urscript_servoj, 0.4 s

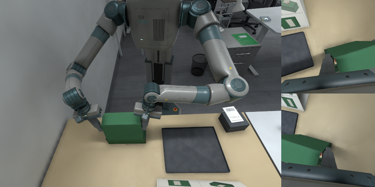R joints 49 31 -45 94 62 -99 23, 641 -186 186, 4 21 -98, 36 -91 -18, 0. L joints 64 28 -77 108 62 -86 85, 577 51 187, 14 -16 -98, 14 -97 18, 0. Torso joints 846. Base. Camera 924 197 883, -62 -25 -74, -28 96 -9
servoj([0.8556, 0.5416, -0.7933, 1.6365, 1.0862, -1.7280, 0.4092]) # right
rq_move(255) # right
servoj([1.1178, 0.4860, -1.3524, 1.8840, 1.0872, -1.4934, 1.4845]) # left
rq_move(255) # left
set_torso([0.846])
set_base([0.000, 0.000, 0.0000])

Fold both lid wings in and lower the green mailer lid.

servoj([0.5758, 0.7164, -0.7611, 1.9749, 0.9090, -1.4366, 0.4654]) # right
servoj([1.0032, 0.4494, -1.5162, 2.1116, 0.6454, -1.5586, 1.7296]) # left
set_base([0.000, 0.000, 0.0001])
